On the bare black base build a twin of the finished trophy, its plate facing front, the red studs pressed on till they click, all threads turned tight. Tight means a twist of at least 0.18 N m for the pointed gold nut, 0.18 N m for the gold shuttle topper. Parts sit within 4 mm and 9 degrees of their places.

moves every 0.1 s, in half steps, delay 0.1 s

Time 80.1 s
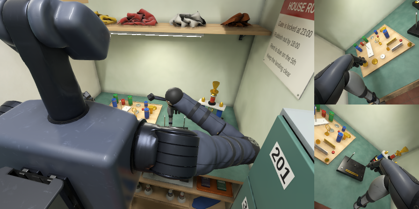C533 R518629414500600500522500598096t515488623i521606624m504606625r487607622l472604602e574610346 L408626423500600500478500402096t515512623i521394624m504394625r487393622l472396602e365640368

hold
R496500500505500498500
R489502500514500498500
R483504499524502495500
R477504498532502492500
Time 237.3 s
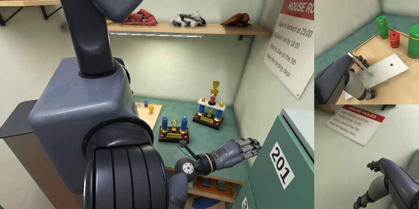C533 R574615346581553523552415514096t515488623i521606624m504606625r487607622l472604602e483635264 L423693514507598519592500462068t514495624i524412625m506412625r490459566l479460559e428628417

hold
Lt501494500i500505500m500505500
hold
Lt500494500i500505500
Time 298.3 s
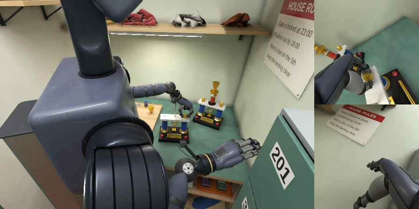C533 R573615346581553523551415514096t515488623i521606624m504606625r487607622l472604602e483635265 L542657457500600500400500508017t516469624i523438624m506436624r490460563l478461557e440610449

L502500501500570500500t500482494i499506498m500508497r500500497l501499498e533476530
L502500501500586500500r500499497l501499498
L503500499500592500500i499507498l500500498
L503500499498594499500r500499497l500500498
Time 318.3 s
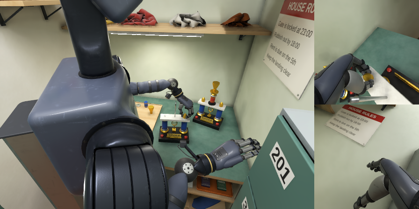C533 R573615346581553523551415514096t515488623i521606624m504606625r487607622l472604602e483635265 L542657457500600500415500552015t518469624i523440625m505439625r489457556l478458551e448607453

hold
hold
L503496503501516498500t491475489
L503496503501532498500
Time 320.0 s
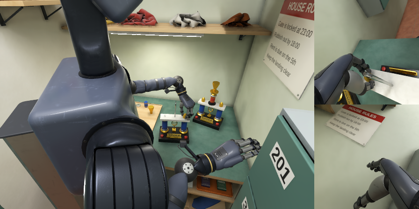C533 R573615346581553523551415514096t515488623i521606624m504606625r487607622l472604602e483635265 L542657457500600500440501580022t519473624i524436625m505436625r489457556l478458551e456606455

hold
Lt499500499
hold
Lt499500499
Lt499500500
Lt496502501i500498500m501499500r501503510l501503509
Lt497497500i499500500m501501499r501503509l501503508
Lt499492499i500502500m501503499r500501504l501501503
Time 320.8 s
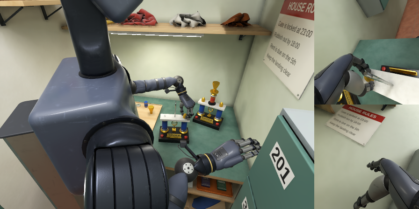C533 R574615346581553523552415514096t515488623i521606624m504606625r487607622l472604602e483635265 L542657457500600500440500580025t516475624i524435625m505434625r490459561l479461556e456606455

Lt500499501i500498501m501498501r500500502l500500502
L498502499r500500502
hold
hold
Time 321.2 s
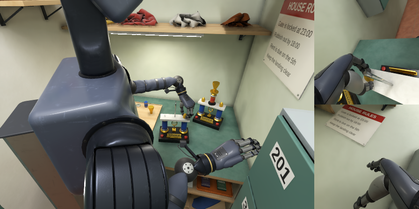C533 R573615346581553523551415514096t515488623i521606624m504606625r487607622l472604602e483635265 L542657457500600500440500580025t515473625i523433626m507433625r490460565l479461559e456606455

hold
L500500500500494500500
L500502500500484500500
L500502500502458501500
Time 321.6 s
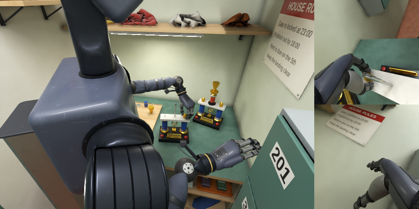C533 R574615346581553523552416514096t515488623i521606624m504606625r487607622l472604602e483635265 L542657457500600499436500577026t515474625i523433626m507433626r490460566l479461560e455606455

L500500500502432501500e444510488
L498498499500420500500
L499498497501418498500
L501500498501418498500e458522472
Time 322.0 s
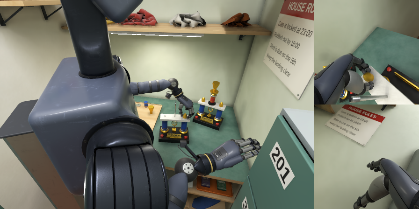C533 R573615346581553523551415514096t515488623i521606624m504606625r487607622l472604602e483635265 L542657457500600500405499531026t515474625i523433626m507433626r490460566l479461560e443608452

L503500499498422499500
L502500501500450500500
hold
L500500500500498500500
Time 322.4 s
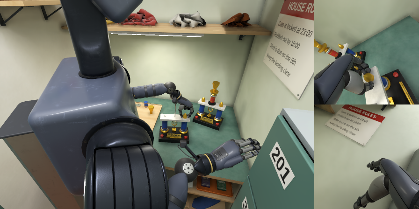C533 R574615346581553523552415514096t515488623i521606624m504606625r487607622l472604602e483635265 L542657457500600500400500494026t515474625i523433626m507433626r490460566l479461560e439612447

hold
Lt500494500i500506500m500505500
Lt500493500m500506500
L501498498t500498499i500507499m500506499
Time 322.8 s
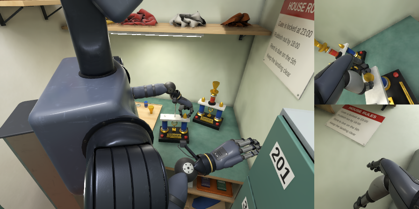C533 R573615346581553523551415514096t515488623i521606624m504606625r487607622l472604602e483635265 L542657457500600500400500494020t515472625i523437626m507436626r490460566l479461560e439612447

Lt500492498m500503499
Lt501481494i499508497m499507496r500500498l500499498
Lt503471490i498512496m499511495r500500497l501500497
L500498500500504500500t504467487i498514495m499513494l501499497
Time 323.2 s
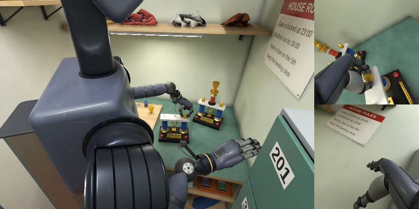C533 R573615346581553523551415514096t515488623i521606624m504606625r487607622l472604602e483635265 L542657457500600500400500495017t515470625i524439625m506438625r490460564l479461558e439612447

L500498500500520500500r500500497l501499497
L500498500500536500500r500500497
L502498501500544500500t502470488r500500497l500500498
L503498499500544500500t500471489r500500497l500500498
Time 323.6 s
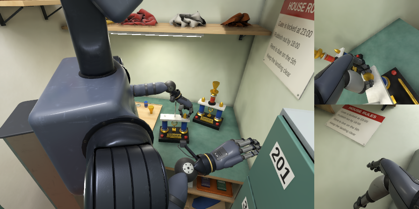C533 R573615346581553523551415514096t515488623i521606624m504606625r487607622l472604602e483635265 L542657457500600500401500517015t519469625i524439626m506439625r490460560l479460555e441608451

L501498498500528500500t498472489i497514495m500510495l500500498
Lt495474490i497513495m500508496r500499498l500499498
Lt494475491m500507497l500499498
Lt493476491r499499498
L501498498500504500500t493476491i498513496r499499499l500499499
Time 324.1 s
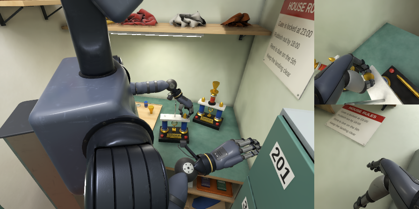C533 R573615346581553523551415514096t515488623i521606624m504606625r487607622l472604602e483635265 L542657457500600500404500529016t521469625i523438626m506440625r491459557l479459552e442607452

L501498498500520500500t492476491
L501498498500538500500r500498499
L501498498500546500500
L500498500500544500500t491476491i499513495
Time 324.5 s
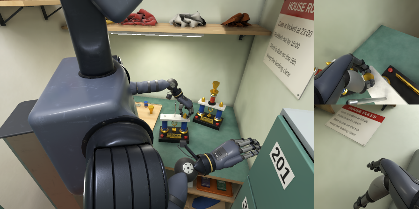C533 R573615346581553523551415514096t515488623i521606624m504606625r487607622l472604602e483635265 L542657457500600500411500545016t521469625i523438626m505439625r490457556l478458551e446606454

L502498501500528500500
L502498501500512500500t489477491i499511496
hold
Lt491476490i498512496m501509496
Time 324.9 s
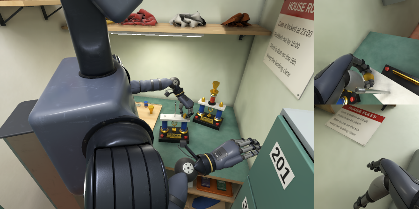C533 R573615346581553523551415514096t515488623i521606624m504606625r487607622l472604602e483635265 L542657457500600500420500560015t518469625i525439625m505438625r490457556l478458551e449605455

Lt496482494i498509497m501507497
Lt498494498i499503499m500502499
Lt501501500i500499500m500499500
Lt500502500i500498500m500497500
Lt500502500i500497500m500496500
Lt500503500i500496500m500496500
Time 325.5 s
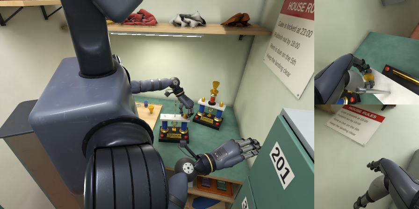C533 R574615346581553523551415514096t515488623i521606624m504606625r487607622l472604602e483635265 L542657457500600500420500560021t518473625i525437625m505436625r490457556l478458551e449605455

hold
hold
L500500500500498500500t499500500i499499500r500501502l500501501
L500502500500490500500t498499500r500502506l501502505
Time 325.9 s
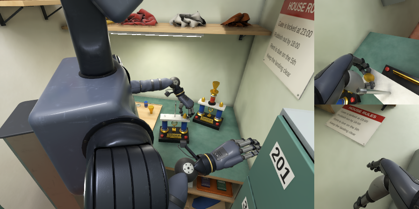C533 R574615346581553523552415514096t515488623i521606624m504606625r487607622l472604602e483635265 L542657457500600500420500560027t518475625i525433626m505433625r490457556l478458551e449605455

L498502499500482500500t497499500m501500500r500501504l500501503
L498500499500478500500r500503504l501502503
L500500500500478500500r500502504l500501504
L500500500500486500500
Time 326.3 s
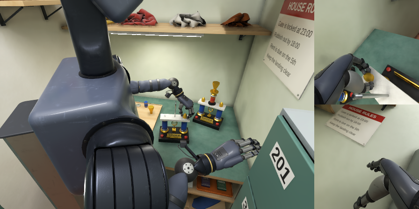C533 R573615346581553523551415514096t515488623i521606624m504606625r487607622l472604602e483635265 L542657457500600500412500547026t516474625i524433626m506433625r490461563l479461556e446606454

hold
Lr500500502l501500502
hold
L501500498500498500500r500499501
L501500498500488500500
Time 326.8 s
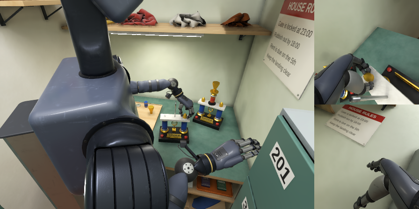C533 R574615346581553523552415514096t515488623i521606624m504606625r487607622l472604602e483635265 L542657457500600500410500544026t515474625i524433626m506433625r490460566l479461560e445606454

L499500497500478500500
L498500499500474500500
L498500499500472500500
L500500500500460500500e481516483
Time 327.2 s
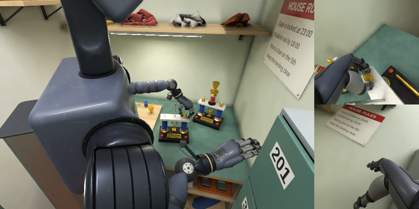C533 R573615346581553523551415514096t515488623i521606624m504606625r487607622l472604602e483635265 L542657457500600500404500527026t515474625i524433626m506433625r490460566l479461560e442606453

L502500501501454498500
L501500498501468498500
hold
hold
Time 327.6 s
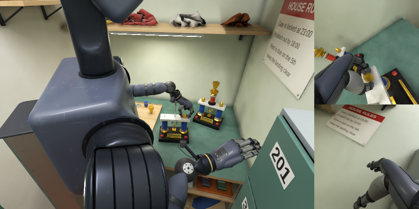C533 R573615346581553523551415514096t515488623i521606624m504606625r487607622l472604602e483635265 L542657457501600500400501505026t515474625i524433626m506433625r490460566l479461560e439609449

hold
L500498500t500493499i500506500m500505500
hold
Lt500499500i500506500m500505500
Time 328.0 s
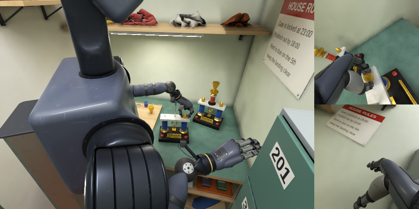C533 R574615346581553523551415514096t515488623i521606624m504606625r487607622l472604602e483635265 L542657457501600500400501505020t515472625i524437626m506436625r490460566l479461560e439609450

Lt500498500i499501500m500501500
Lt501487496i499505498m500505497r500500499l500500499
L500500500499504502500t502475491i498510496m499510495r500500497l500500497
L500498500499520502500t503469488i498514495m499513494
L500498500500534500500r500500497l501500497
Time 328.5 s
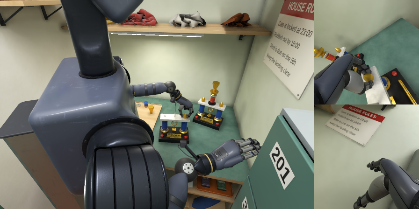C533 R573615346581553523551415514096t515488623i521606624m504606625r487607622l472604602e483635265 L542657457500600500400500508016t516470624i524439625m506437625r490460564l479461558e440608451

L502498501501526498500m500513494r500500497
Lt500471488r500500497l501499498
Lt498471488i497514495m500512495r500500497l500500498
hold
